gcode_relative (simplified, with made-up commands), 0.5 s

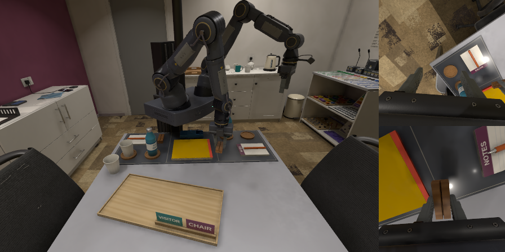R 356 -143 73, 0 0 -100, 92 40 0, 31. L 519 203 311, 0 0 -100, 0 -100 0, 76. Base. Camera 736 -811 581, -58 67 -46, 76 64 -3

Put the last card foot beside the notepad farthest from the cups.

T1 G91 G1 X6.1 Y59.1 Z-38.2 A-0.3 B0.1 C15.0 S14.1
T2 G91 G1 X0.0 Y0.3 Z-0.1
